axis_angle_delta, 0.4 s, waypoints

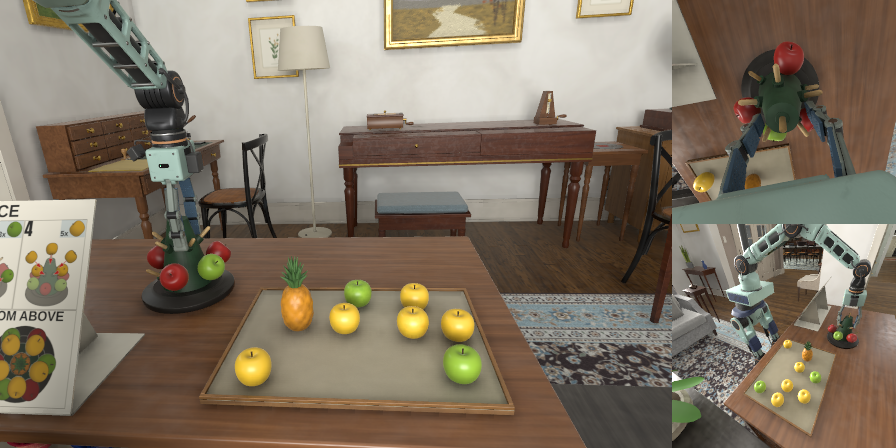R 673 64 134, 4 1 -100, 99 13 4, 73. Base. Camera -77 -361 417, 93 14 -33, 14 -99 -5

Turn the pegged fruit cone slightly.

position: 0.1 -0.2 0.0; rotation: -0.03 0.00 1.00 16.3
base: 0.0 0.0 0.0
